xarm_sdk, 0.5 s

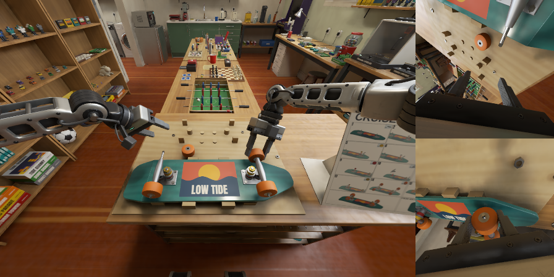R 430 -171 83, -51 29 -81, 1 -94 -34, 53. L 494 176 142, 48 -43 -76, -1 87 -50, 62. Base. Head 0 45. Camera 121 0 473, 71 0 -71, 0 -100 0
right.set_servo_cartesian([430.3, -171.1, 83.1, -157.2, 28.3, 11.8])
right.set_gripper_position(409)
left.set_servo_cartesian([493.9, 176.4, 141.8, -146.8, 24.3, -164.3])
left.set_gripper_position(479)
base.move(0.0, 0.0, 0.0)
head.move(-0.1, 45.0)

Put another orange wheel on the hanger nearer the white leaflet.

right.set_servo_cartesian([433.5, -174.7, 92.8, -157.1, 28.3, 11.8])
right.set_gripper_position(525)
left.set_servo_cartesian([493.9, 176.5, 142.1, -146.8, 24.4, -164.3])
base.move(-0.1, 0.0, 0.0)
head.move(-0.2, 44.9)
